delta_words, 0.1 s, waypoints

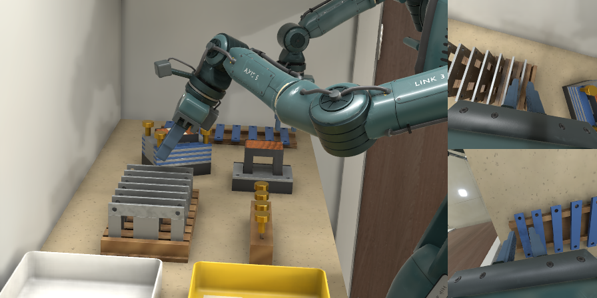R 171 503 1683, 0 100 0, -100 0 4, 27. L -86 435 1264, -50 86 2, 3 0 100, 17. Base. Camera 553, 2 32 95, 100 -5 0

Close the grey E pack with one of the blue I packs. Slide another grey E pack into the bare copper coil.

R down 1 near 1 tipaway 0 L right 0 tipaway 0 B500500500
